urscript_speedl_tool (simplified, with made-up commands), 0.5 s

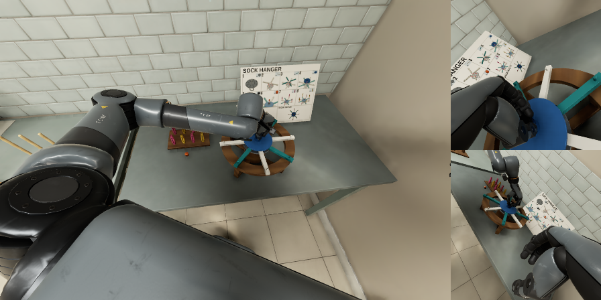R 521 292 131, 0 100 1, -53 -1 85, 38, tips 17 20 124, 26 74 124, 6 74 124, -13 40 67. L 153 485 429, 0 100 0, -67 0 -74, 13, tips 19 -30 123, 24 -55 122, 6 -64 123, -13 -42 57. Base. Camera 1445, 0 81 58, 100 0 0

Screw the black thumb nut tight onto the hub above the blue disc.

right: speedl(in_tool([0.000, 0.000, 0.000, 0.00, 0.00, 0.00]), a=5)
right: rq_move(154)
right: set_thumb([0.000, 0.000, 0.000])
right: set_index([0.000, 0.000, 0.000])
right: set_middle([0.000, 0.000, 0.000])
right: set_ring([0.000, 0.000, 0.000])
left: speedl(in_tool([-0.002, 0.006, 0.002, 0.01, -0.01, 1.56]), a=5)
left: rq_move(255)
left: set_thumb([0.000, 0.000, 0.000])
left: set_index([0.000, 0.000, 0.000])
left: set_middle([0.000, 0.000, 0.000])
left: set_ring([0.000, -0.002, 0.000])
set_base([0.000, 0.000, 0.000])
